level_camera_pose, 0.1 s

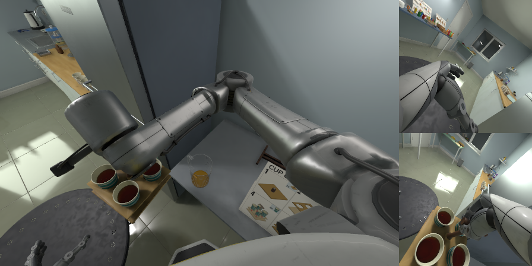R -245 375 234, 0 100 0, -76 0 64, 0, tips 17 43 133, 24 53 134, 7 55 135, -11 68 130. L -457 627 67, -14 25 96, 99 0 15, 104, tips 8 20 128, 25 -122 129, 6 -123 129, -11 -123 125. Base. Head -17 49. Camera 825, 0 75 66, 100 0 0
R439594308500600500424500564000t500500500i500500500m500500500r500500500 L386657267486525596599500515104t500500500i500500500m500500500r500500500 B500500500 E500500

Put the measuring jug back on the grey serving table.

R439593308500600501424500564000t494532485i494475485m500499500r500493498 L386657267485525596599501515104m500499499 B492513572
